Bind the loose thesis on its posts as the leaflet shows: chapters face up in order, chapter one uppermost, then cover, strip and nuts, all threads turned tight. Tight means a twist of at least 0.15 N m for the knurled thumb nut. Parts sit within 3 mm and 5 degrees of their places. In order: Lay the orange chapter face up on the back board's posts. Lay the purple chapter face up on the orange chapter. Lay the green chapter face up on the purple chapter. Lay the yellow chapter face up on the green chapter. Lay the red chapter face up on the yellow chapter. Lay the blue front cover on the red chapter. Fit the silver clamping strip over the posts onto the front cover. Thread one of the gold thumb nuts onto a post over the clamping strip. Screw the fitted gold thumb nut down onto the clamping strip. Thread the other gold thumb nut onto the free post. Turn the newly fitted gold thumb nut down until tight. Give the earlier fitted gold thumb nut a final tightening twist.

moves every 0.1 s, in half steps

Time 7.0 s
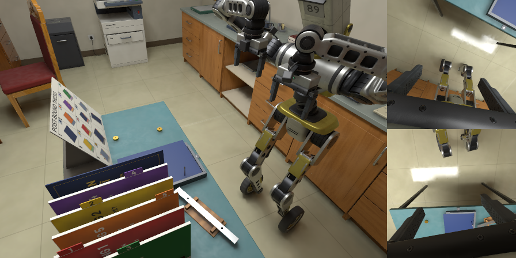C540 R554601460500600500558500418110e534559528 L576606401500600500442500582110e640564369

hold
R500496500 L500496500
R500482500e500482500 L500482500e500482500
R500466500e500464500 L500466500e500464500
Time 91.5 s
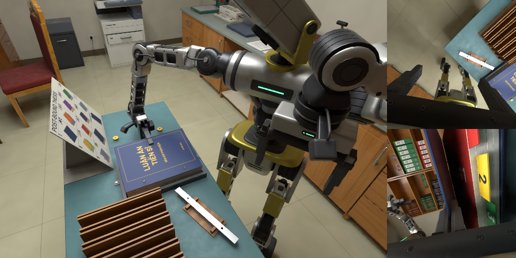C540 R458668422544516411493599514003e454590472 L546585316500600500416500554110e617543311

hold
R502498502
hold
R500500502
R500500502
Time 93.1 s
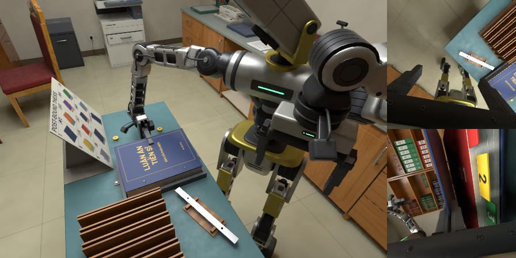C540 R458667422544513411494599512003e453590472 L546585316500600500416500554110e616543311

R500486502489500496500
hold
hold
hold
R500502500502500500500
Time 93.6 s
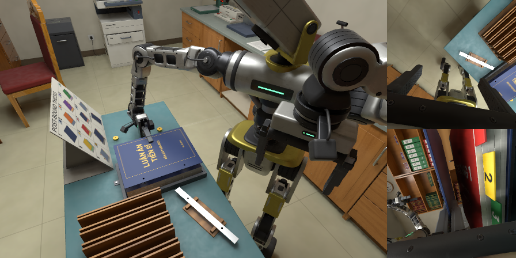C540 R458665422544508411496600507003e453591471 L546585316500600500416500554110e617543311

R500504498504500501500
hold
hold
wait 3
R500502500500500500500
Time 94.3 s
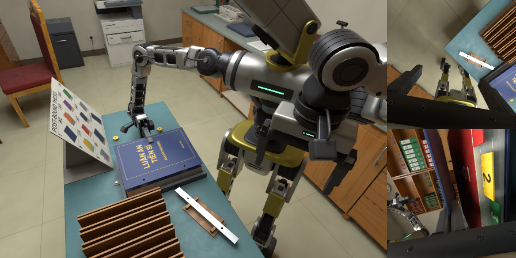C540 R458666422544511411495599510003e453591472 L546585316500600500416500554110e617543311

R500502500502498500500
R502502500
R502502498502500500500
R502504498502500500500
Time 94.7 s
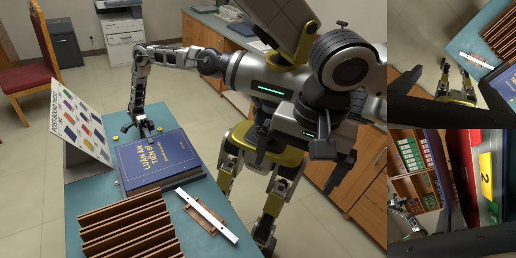C540 R458667422544513411495599512003e453590472 L546585316500600500416500554110e617543311

R500502500502500502500
R500502500502500502500
R500502500504500501500
R500504498
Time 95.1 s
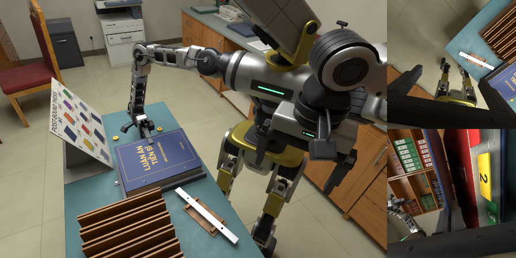C540 R458667422544515412494599514003e454590472 L546585316500600500416500554110e617543311

R500504498502500500500
R500502500502500502500
hold
hold
hold
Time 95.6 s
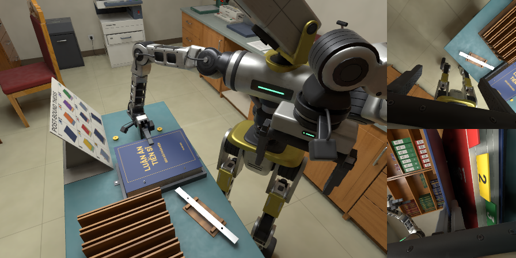C540 R458668422544517412493599515003e454589472 L546585316500600500416500554110e617543311

R500500500500500500527
hold
hold
hold
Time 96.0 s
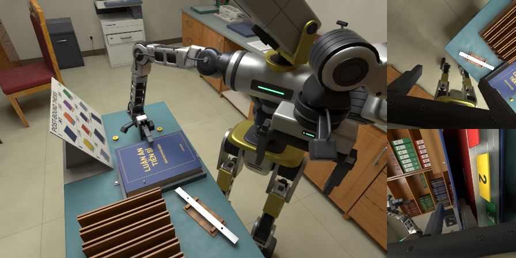C540 R458668422544517412493599515030e454589472 L546585316500600500416500554110e617543311

R493500517
R479498543
R467498565
R463498572
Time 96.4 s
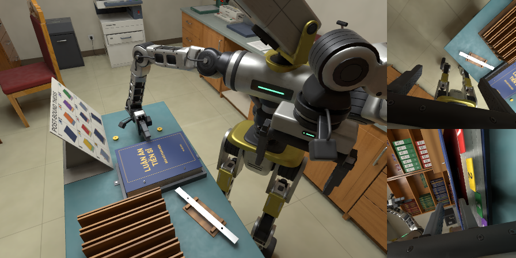C540 R453668432544517412493599515030e454591472 L546585316500600500416500554110e617543311

R473484554495492503500
R491458515488480508500
R510436469479470512500
R529426434475464515500
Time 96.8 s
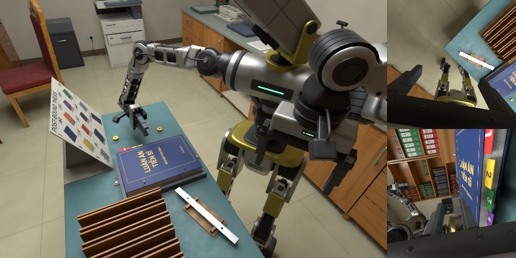C540 R452658432557511419484599502030e454589473 L546585316500600500416500554110e616543311

R540426414472460517500
R545432407472458517500
R548442404473456515500
R551452400475454515500
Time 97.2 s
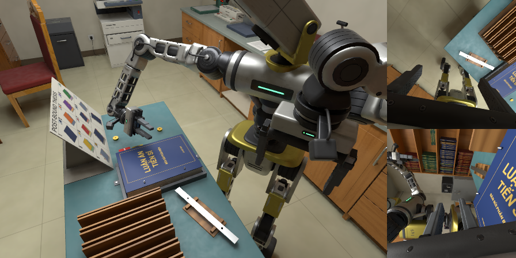C540 R462644412579505439476594476030e454584474 L546585316500600500416500554110e616543311

R555458401474454517500
R556464401474456519500
R560466402474458519500
R562464404472462519500
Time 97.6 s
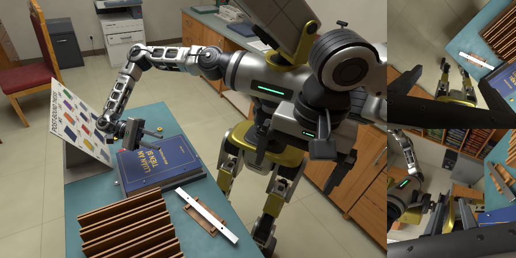C540 R475636390594508467475583450030e450591465 L546585316500600500416500554110e616543311

R561464408468466518500e476526428
R560466412466470516500
R554470423469474512500
R544478442474482509500
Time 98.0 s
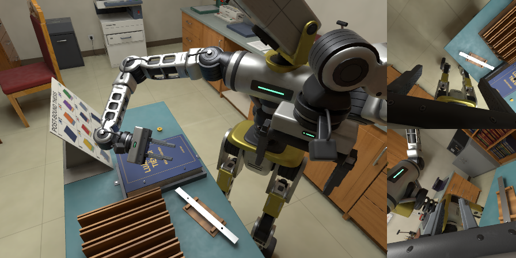C540 R487629373598513486481566427030e445596449 L546585316500600500416500554110e616543311

R528486463482490507500
R511494484491496504500
R503498496
hold
hold
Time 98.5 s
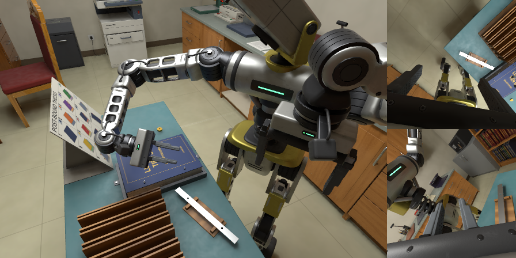C540 R490628369598515488481561423030e445598444 L546585316500600500416500554110e616543311

B495500498
B483500491
B468501482
B455501475
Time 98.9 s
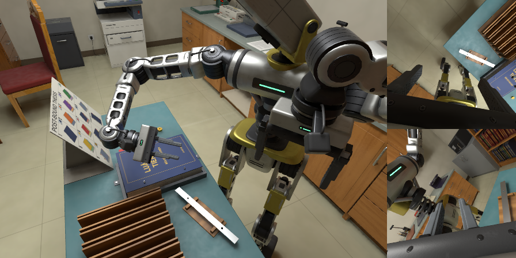C540 R492628377598515486479561424030e449598453 L547585322500600501417500556110e617544315

B450501472
R500500502 L500500502 B452501473
B462501478
B478500487
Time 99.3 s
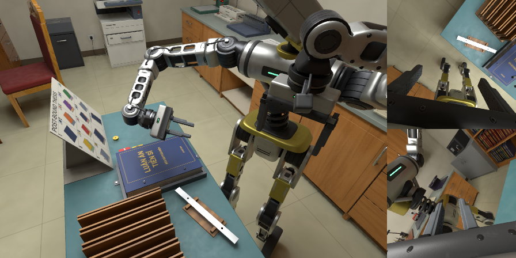C540 R501628400596515478473561425030e464598479 L551585342500600500422500562110e621543328

hold
L497502494
R498502496
hold
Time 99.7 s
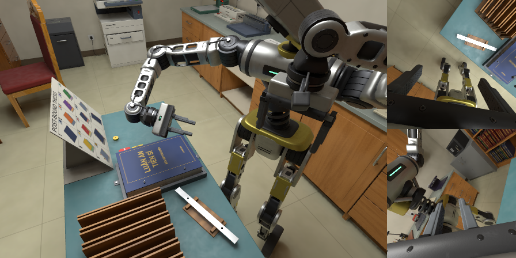C540 R502628401596515477473561426030e465598481 L551585342500600500422500563110e621544329

hold
hold
hold
R503514488503496514514
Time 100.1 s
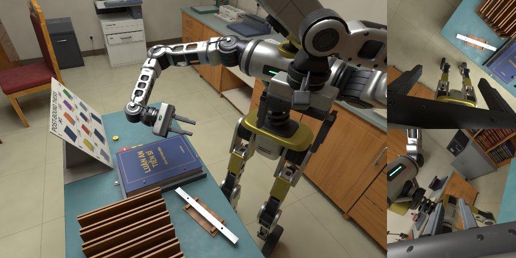C540 R502628402596515477473561426030e465598481 L551585343500600500422500563110e621543329

R506530476506490529500
R509542465509486539500
R510550457510486545500
R510554451510488551500
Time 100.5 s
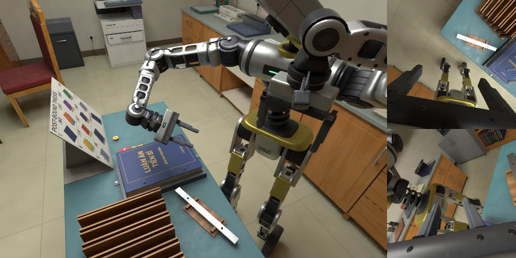C540 R504636395590541488464557426044e464598471 L551585343500600500422500563110e621543329

R509558445507488553500
R511558439508488553500
R512558435508492553500
R512558431506494553500e510482405
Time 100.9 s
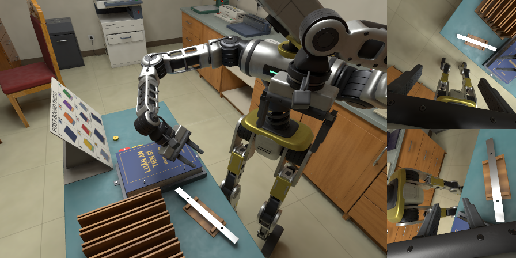C540 R506649382568573498450545426044e463596454 L551585343500600500422500563110e621543329

R514558427503496554500
R517556423501498554500
R521556421499502554500
R525552424498504552500
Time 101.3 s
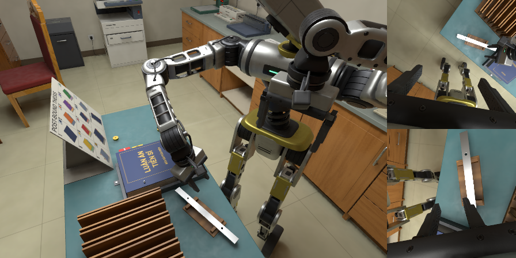C540 R510661365534594501437523426044e469593432 L551585343500600500422500563110e621543329

R526544428496506548500
R523534442497506540500
R520524458495506530500
R512512479497504516500
